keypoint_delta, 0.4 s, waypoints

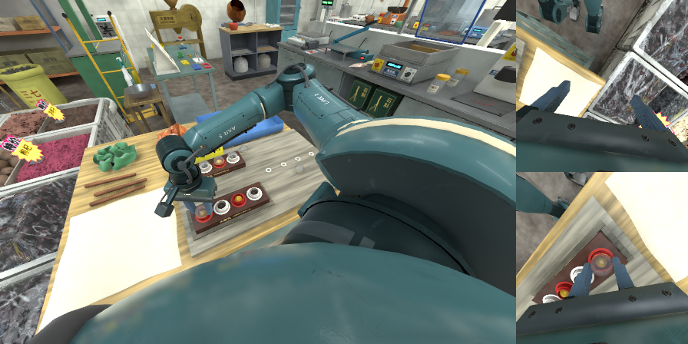R -163 435 258, 1 100 -1, -100 1 6, 37. L -392 265 -50, 0 100 0, -68 0 -73, 110. Base. Head -47 47. Camera 510, 0 73 68, 100 0 0

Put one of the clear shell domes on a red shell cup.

R501505500515501499485501501 L500500500 B500500500
